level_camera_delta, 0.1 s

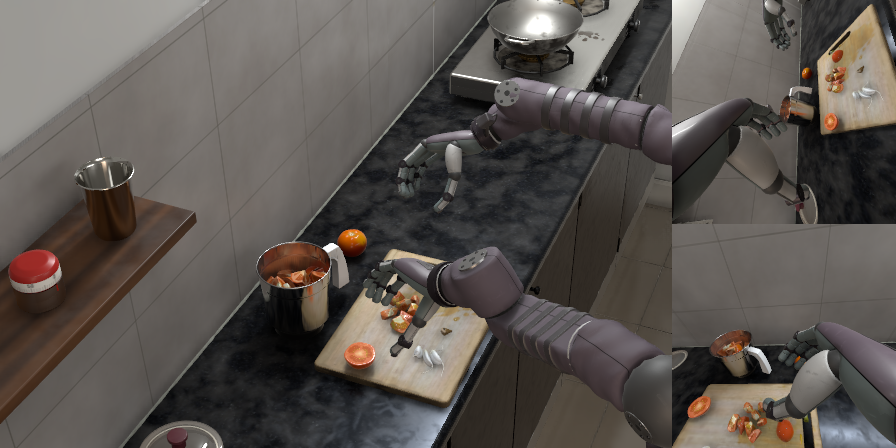R 100 1151 1635, -44 75 -49, -77 -4 64, 62, tips 15 4 140, 21 80 140, 4 81 141, -12 81 136, -27 84 121. L 29 1131 1274, -57 82 4, 14 15 -98, 88, tips 15 9 140, 21 -93 141, 4 -94 140, -12 -94 136, -27 -97 121. Camera 1364, -3 59 81, 100 5 0

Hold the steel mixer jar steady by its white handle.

R469532514487505510501t500500500i500500500m500500500r500499500l500501500 L484540542496520513500t500500500i500500500m500501500r500500500l500500500
